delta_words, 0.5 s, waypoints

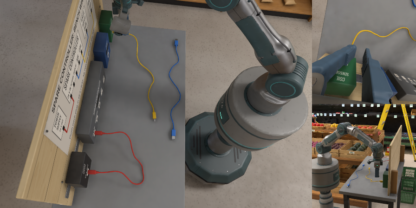R -68 833 739, 2 99 -14, 12 -14 -98, 22. Base. Camera 1801, 8 90 42, 100 -8 0

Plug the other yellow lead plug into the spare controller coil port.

R right 56 down 8 near 134 tipnear 2 ccw 34 tipright 1 B500500500
